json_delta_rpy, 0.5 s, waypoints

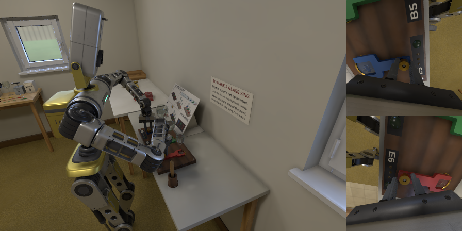R 353 21 51, 0 0 -100, 78 63 0, 36. L 276 320 51, 0 0 -100, -99 17 0, 27. Base. Camera 324 -833 746, 10 88 -46, 99 -14 -5

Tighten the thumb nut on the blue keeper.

{"right": {"position": {"x": -0.4, "y": -0.2, "z": -0.1}, "rotation": {"roll": 0.3, "pitch": 0.2, "yaw": 63.9}}, "left": {"position": {"x": 1.0, "y": 0.5, "z": -0.1}, "rotation": {"roll": 0.0, "pitch": 0.1, "yaw": -59.9}, "grip": 0.13}}
